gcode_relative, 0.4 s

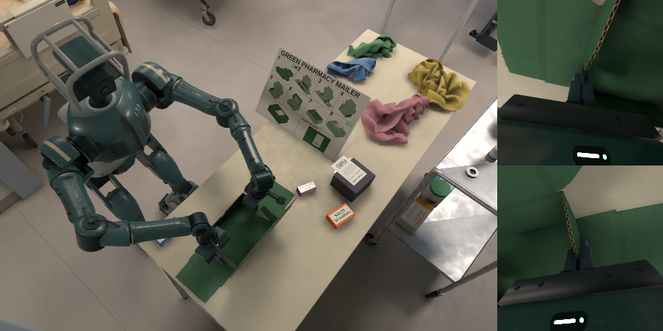R 618 -124 18, 41 -2 -91, -5 -100 0, 3. L 582 105 35, -16 0 -99, -3 -100 0, 2. Base. Camera 909 -384 1248, -31 43 -85, 81 58 0

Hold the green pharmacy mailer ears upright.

T1 G91 G1 X-0.8 Y0.1 Z-0.5 A-0.5 B-6.0 C-0.2 S4.9
T2 G91 G1 X0.0 Y0.0 Z0.0 A0.0 B0.0 C0.0 S0.0
